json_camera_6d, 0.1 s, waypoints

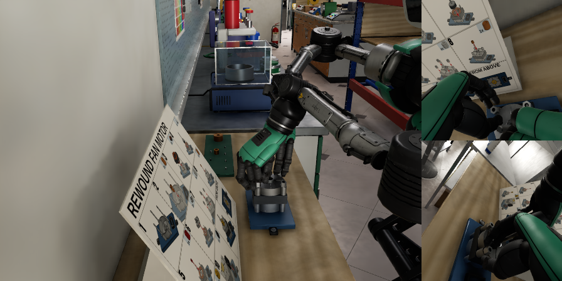R 167 67 886, -12 96 26, -18 24 -95, 18, tips 15 30 124, 24 63 125, 6 63 125, -10 40 66, -22 39 60. L 107 91 832, 16 85 51, 93 -30 21, 18, tips 15 -30 124, 24 -63 126, 6 -63 125, -10 -41 66, -21 -39 60. Base. Camera 1363, -3 -92 -39
{"right": {"position": [0.167, 0.067, 0.886], "rotation": [0.976, 0.164, -0.147, -0.183, 0.235, -0.954], "gripper": 0.018, "thumb": [0.015, 0.030, 0.124], "index": [0.024, 0.063, 0.125], "middle": [0.006, 0.063, 0.125], "ring": [-0.010, 0.040, 0.066], "little": [-0.022, 0.039, 0.060]}, "left": {"position": [0.107, 0.091, 0.832], "rotation": [-0.335, -0.437, 0.835, 0.929, -0.304, 0.213], "gripper": 0.018, "thumb": [0.015, -0.030, 0.124], "index": [0.024, -0.063, 0.126], "middle": [0.006, -0.063, 0.125], "ring": [-0.010, -0.041, 0.066], "little": [-0.021, -0.039, 0.060]}, "base": [0.000, 0.000, 0.000]}

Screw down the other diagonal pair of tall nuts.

{"right": {"position": [0.167, 0.067, 0.886], "rotation": [0.974, 0.164, -0.156, -0.193, 0.238, -0.952], "gripper": 0.012, "thumb": [0.015, 0.035, 0.124], "index": [0.024, 0.058, 0.125], "middle": [0.006, 0.058, 0.125], "ring": [-0.010, 0.040, 0.066], "little": [-0.021, 0.040, 0.059]}, "left": {"position": [0.106, 0.091, 0.831], "rotation": [-0.333, -0.437, 0.836, 0.929, -0.304, 0.211], "gripper": 0.012, "thumb": [0.015, -0.035, 0.124], "index": [0.024, -0.057, 0.126], "middle": [0.006, -0.059, 0.125], "ring": [-0.010, -0.041, 0.066], "little": [-0.021, -0.039, 0.060]}, "base": [0.000, 0.000, 0.000]}
